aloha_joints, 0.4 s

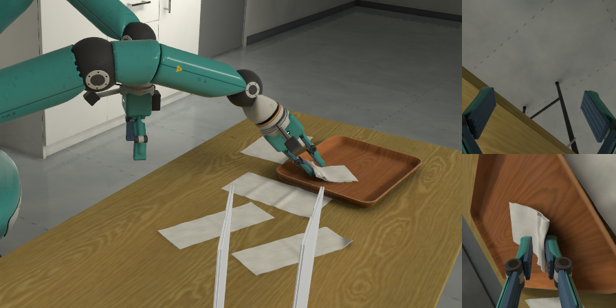R joints -1 59 50 -34 29 -73, 811 -218 763, 71 -1 -71, -71 1 -71, 16. L joints -38 48 83 -18 63 48, 463 -87 756, 0 0 -100, 0 100 0, 96. Torso joints 328. Camera 267 -1329 1280, 29 88 -38, 96 -28 7
[-0.664, 0.841, 1.446, -0.307, 1.095, 0.839, 1.00, -0.018, 1.029, 0.871, -0.586, 0.500, -1.268, 0.16, 0.328]

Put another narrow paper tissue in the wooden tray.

[-0.664, 0.842, 1.445, -0.307, 1.096, 0.839, 1.00, -0.029, 0.850, 1.091, -0.616, 0.498, -1.244, 0.19, 0.328]
